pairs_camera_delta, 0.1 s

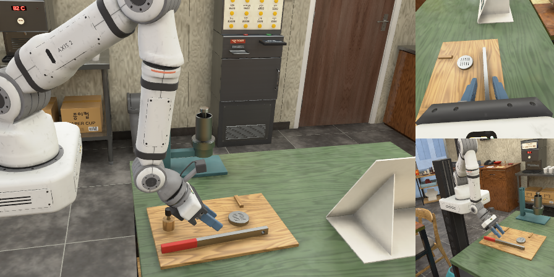R 16 203 978, 65 57 50, 32 40 -86, 35. Base. Camera 1465, 3 -91 -41

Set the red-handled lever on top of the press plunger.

position x=+1 y=+4 z=+2 | base forward=+0 left=+0 turn_left=+0.0
